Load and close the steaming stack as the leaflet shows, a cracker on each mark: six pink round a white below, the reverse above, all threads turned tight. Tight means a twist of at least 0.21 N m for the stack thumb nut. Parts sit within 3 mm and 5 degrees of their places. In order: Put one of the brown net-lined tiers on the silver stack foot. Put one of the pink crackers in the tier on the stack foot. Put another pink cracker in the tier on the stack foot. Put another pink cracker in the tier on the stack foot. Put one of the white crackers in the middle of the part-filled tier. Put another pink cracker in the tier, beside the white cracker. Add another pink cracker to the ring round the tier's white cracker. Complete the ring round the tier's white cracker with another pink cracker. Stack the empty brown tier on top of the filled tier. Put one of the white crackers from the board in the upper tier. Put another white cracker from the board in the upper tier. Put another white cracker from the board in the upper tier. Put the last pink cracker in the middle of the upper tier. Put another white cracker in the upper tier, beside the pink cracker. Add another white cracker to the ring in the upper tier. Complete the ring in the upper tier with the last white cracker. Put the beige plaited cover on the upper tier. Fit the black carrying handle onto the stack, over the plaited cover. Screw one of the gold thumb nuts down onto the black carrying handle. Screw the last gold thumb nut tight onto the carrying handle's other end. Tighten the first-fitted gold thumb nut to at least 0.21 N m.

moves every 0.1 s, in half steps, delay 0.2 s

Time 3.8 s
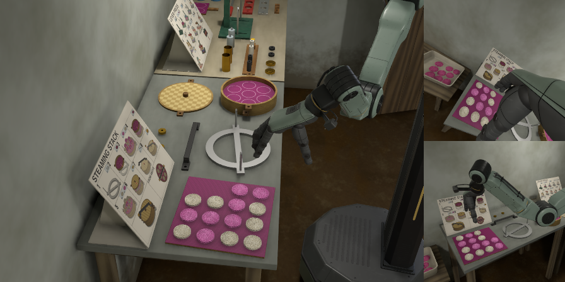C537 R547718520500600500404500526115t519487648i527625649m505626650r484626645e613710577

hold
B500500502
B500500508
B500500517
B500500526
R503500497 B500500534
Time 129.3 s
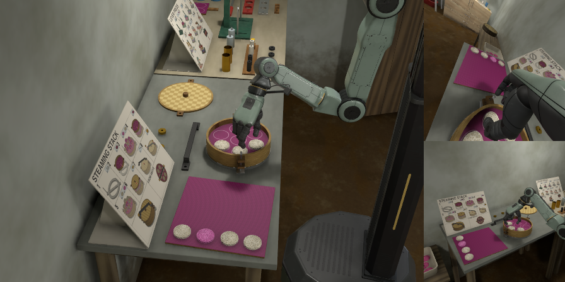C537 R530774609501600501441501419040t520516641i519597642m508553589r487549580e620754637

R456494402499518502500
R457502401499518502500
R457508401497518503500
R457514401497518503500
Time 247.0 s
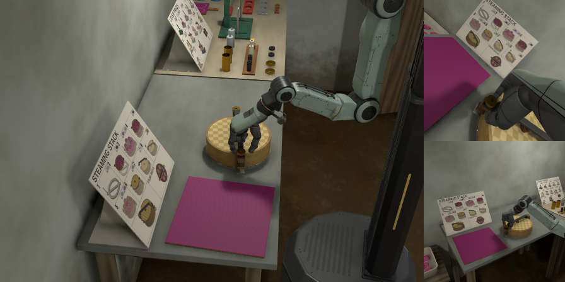C537 R526780609500600500400500497018t520530648i520583650m508552589r486548580e631755637

R497502466i499502500
R491500464i500502500
R504498473t505505500
R540498486t505508500
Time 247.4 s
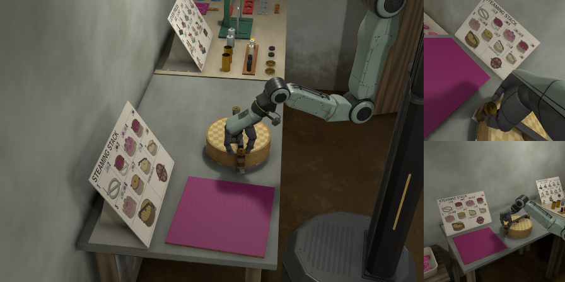C537 R523781605501600500400501497023t516525649i520582650m508552589r486548580e628754636

R547502505t502506500
R516500521t500501500
R495500532t499499500
R498502540i499495500
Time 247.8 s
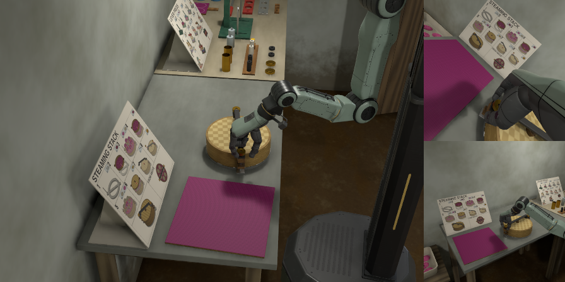C537 R528780603500600500400500497019t521532649i521587650m508552589r486548580e633755638

R492502535t499499500i499494500
R470500517t499499500i500492499
R465500495
R485502475i500500499
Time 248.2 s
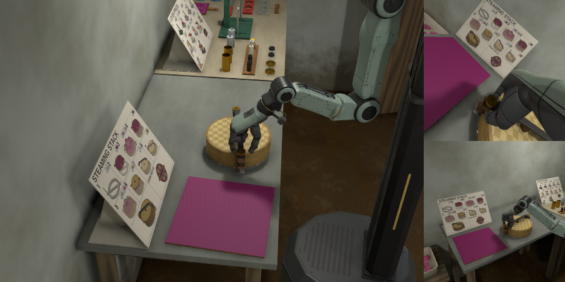C537 R527781609500600500400500497019t520530649i520585651m508552589r486548580e634755638

R497500466i500502500
R491498464
R504498473t505506499
R540500486t505508499
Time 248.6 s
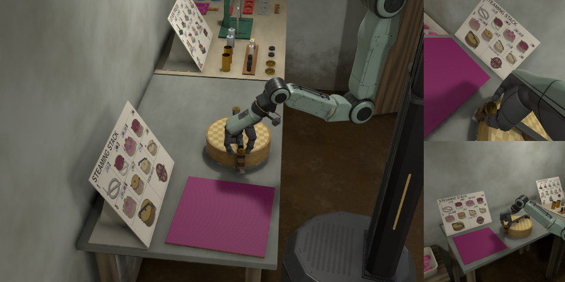C537 R523781605501600500400501497024t516524649i520582650m508552589r486548580e627754636

R547502505
R516500521t500501500
R495500532t499499500
R497502542i499495499
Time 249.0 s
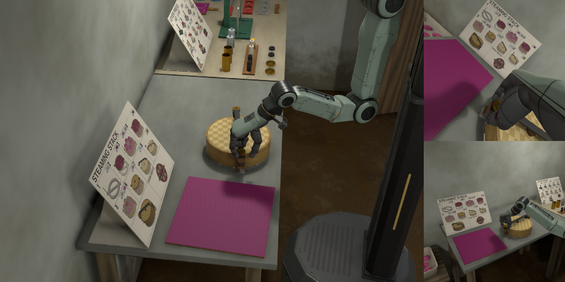C537 R528781602500600500400500497019t521531648i520585650m508552589r486548580e633755638

R492502535t499499500i499494499
R470500517i499493499
R467500493
R485502475i500499500
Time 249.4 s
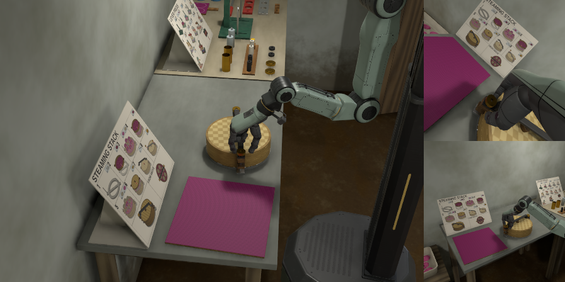C537 R526781609500600500400500497019t520530648i520583650m508552589r486548580e631755637

R497500466i500501500
R491498464
R494498472t505505500
R514500486t504508499
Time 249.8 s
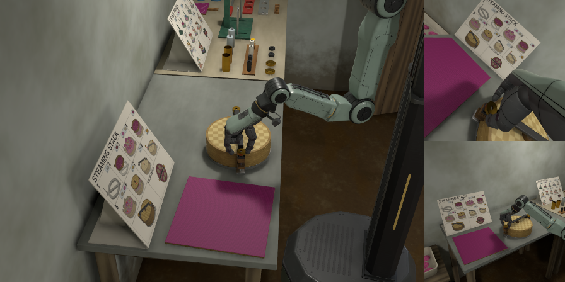C537 R523781605501600500400501497023t516525649i520582650m508552589r486548580e628754636

R523502498t503508499
R514500501t500503500
Rt499499500
hold
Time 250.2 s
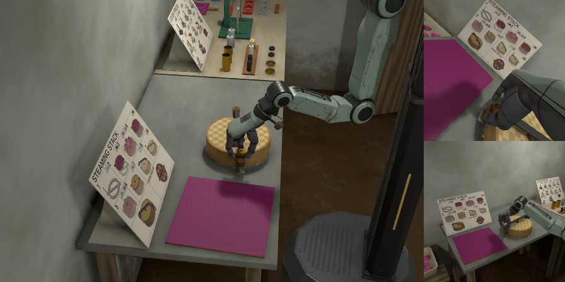C537 R525781602500600500400500497016t521532648i520582650m508552589r486548580e630755636

R499500502t499498500
R509500502
R527500502
R525500507
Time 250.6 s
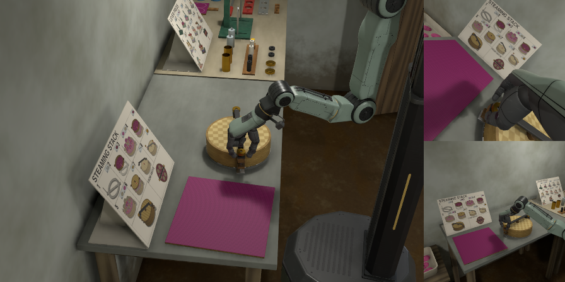C537 R525781602500600500400500497018t520530648i520582650m508552589r486548580e630755636

R500498518
R490502531
R498502540i500494499
R493500533i499494499
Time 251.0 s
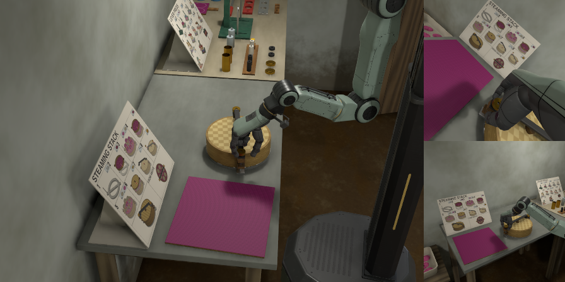C537 R527780604500600500400500497021t520530648i520587650m508552589r486548580e633755638

R472500516i500493499
R465500492i500494499
R485502475i500500501
R497500466
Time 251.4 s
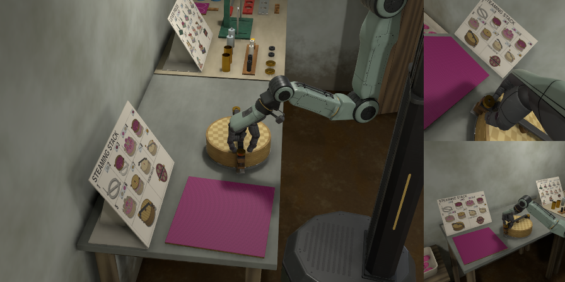C537 R525781610500600500400500497018t520530648i520582650m508552589r486548580e631755637

R491498464i500502500
R503498474t504506500
R540500489t504508500
R547502505t503507499
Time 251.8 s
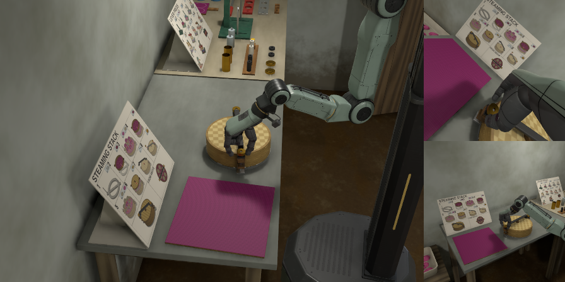C537 R522781603500600500400500497024t518524649i520582650m508552589r486548580e628754636

R516498521t500501500
R495500532t499498500
R498502540
R492502532i499494500
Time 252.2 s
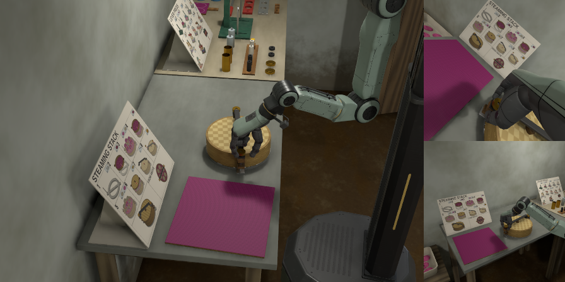C537 R528780603499600500400499497018t521532648i521587650m508552589r486548580e633755638

R470500517i499493500
R465500495
R485502475i500499500
R498500465i500501500
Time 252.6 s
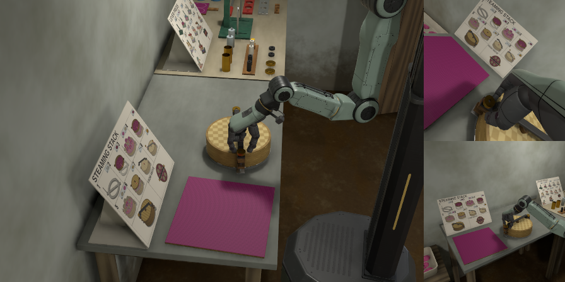C537 R525781610500600500400500497019t520530649i520582650m508552589r486548580e631755637

R491498464t503504500
R503498474t504506500
R540500489t504508499
R547502505
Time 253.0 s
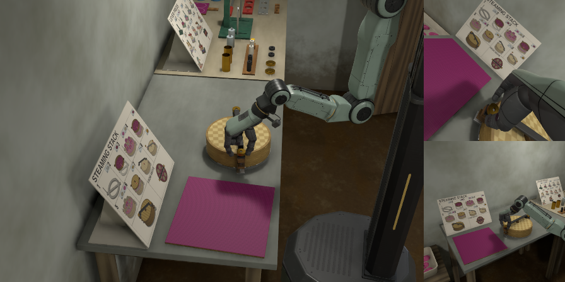C537 R522781604500600500400500497024t517524649i520582650m508552589r486548580e628754636

R516498521t500501500
R496500530t499499500
R498502540t499498500i500495498
R492502535i499494498
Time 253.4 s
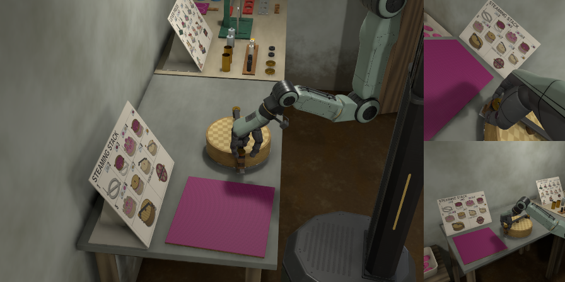C537 R528780604499600500400499497020t520531649i520587651m508552589r486548580e633755638

R470500517i500492498
R467500493
R485500475i500500501
R497500466
